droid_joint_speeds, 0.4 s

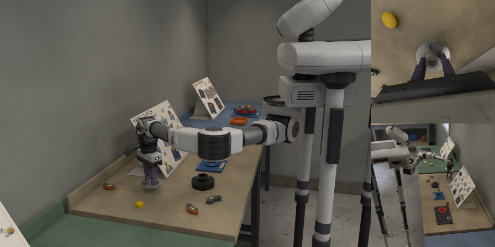R joints -56 95 91 105 86 87 84, 739 32 50, 2 0 -100, 74 -67 1, 36. Torso joints 637. Base. Camera 412 1125 584, 15 -95 -26, -99 -15 -4

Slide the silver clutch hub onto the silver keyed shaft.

[-0.01, 0.24, -0.14, 0.48, -0.19, 0.03, -2.11, 0.78, 0.000, 0.000, 0.000, 0.000]
